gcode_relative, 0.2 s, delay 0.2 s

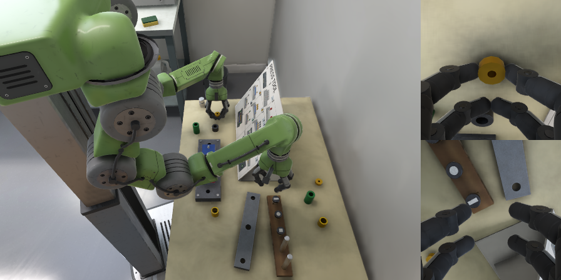R 409 -220 151, 0 0 -100, -69 73 0, 35, tips 18 -26 146, 18 25 146, -18 25 146, -18 -26 147. L 386 241 28, -8 -23 -97, 94 -33 0, 20, tips 18 18 146, 18 -18 146, -18 -7 142, -18 8 142. Base. Camera 113 -603 927, 17 62 -77, 94 -32 -5

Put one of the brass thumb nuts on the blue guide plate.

T1 G91 G1 X0.0 Y0.0 Z0.0 A0.0 B0.0 C0.0 S34.5
T2 G91 G1 X-7.9 Y-32.6 Z17.0 A1.2 B-0.1 C11.2 S4.5
T2 M100 (middle) 0.0 1.7 -0.5
T2 M100 (ring) 0.0 -1.3 -0.7
